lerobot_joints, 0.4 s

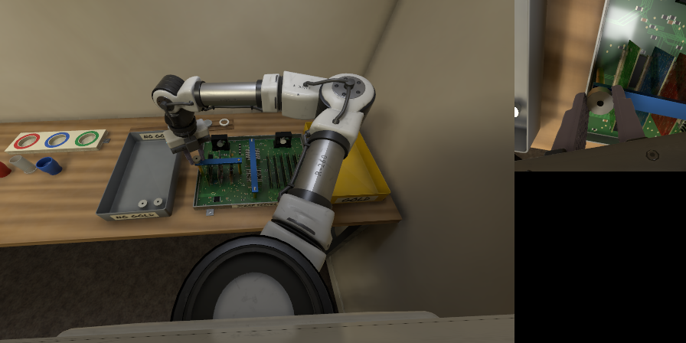R joints 35 101 -91 115 -80 84 52, 649 173 923, -1 0 -100, 47 -89 0, 25. Torso joints 628. Base. Head -2 54. Camera 243 -3 1409, 58 -2 -81, -4 -100 0
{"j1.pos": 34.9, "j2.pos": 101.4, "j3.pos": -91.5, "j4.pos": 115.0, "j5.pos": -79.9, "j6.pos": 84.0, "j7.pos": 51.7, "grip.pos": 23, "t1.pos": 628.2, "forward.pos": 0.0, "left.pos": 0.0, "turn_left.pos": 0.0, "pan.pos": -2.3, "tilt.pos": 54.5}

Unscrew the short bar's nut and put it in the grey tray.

{"j1.pos": 35.0, "j2.pos": 98.9, "j3.pos": -89.6, "j4.pos": 114.9, "j5.pos": -81.6, "j6.pos": 86.8, "j7.pos": 0.6, "grip.pos": 17, "t1.pos": 628.4, "forward.pos": 0.0, "left.pos": 0.0, "turn_left.pos": 0.0, "pan.pos": -2.2, "tilt.pos": 54.5}
